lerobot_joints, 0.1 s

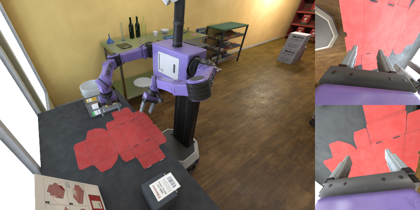R joints 81 25 96 83 -62 -111 18, 545 -72 134, 0 0 -100, -97 25 0, 94. L joints 103 35 66 139 -96 -85 30, 364 56 125, 39 -10 -91, 89 -23 41, 56. Torso joints 765. Base. Camera 795 714 763, -50 -62 -61, -77 63 -2
{"right_j1.pos": 81.3, "right_j2.pos": 24.6, "right_j3.pos": 95.6, "right_j4.pos": 83.1, "right_j5.pos": -62.0, "right_j6.pos": -111.0, "right_j7.pos": 18.3, "right_grip.pos": 100, "left_j1.pos": 103.3, "left_j2.pos": 35.3, "left_j3.pos": 65.8, "left_j4.pos": 138.6, "left_j5.pos": -95.7, "left_j6.pos": -85.1, "left_j7.pos": 30.3, "left_grip.pos": 60, "t1.pos": 764.9, "forward.pos": 0.0, "left.pos": 0.0, "turn_left.pos": 0.0}

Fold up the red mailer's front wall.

{"right_j1.pos": 81.2, "right_j2.pos": 24.8, "right_j3.pos": 95.7, "right_j4.pos": 83.2, "right_j5.pos": -62.1, "right_j6.pos": -110.9, "right_j7.pos": 18.2, "right_grip.pos": 100, "left_j1.pos": 103.3, "left_j2.pos": 35.1, "left_j3.pos": 65.8, "left_j4.pos": 138.5, "left_j5.pos": -95.7, "left_j6.pos": -85.2, "left_j7.pos": 30.5, "left_grip.pos": 60, "t1.pos": 764.9, "forward.pos": 0.0, "left.pos": 0.0, "turn_left.pos": 4.2}
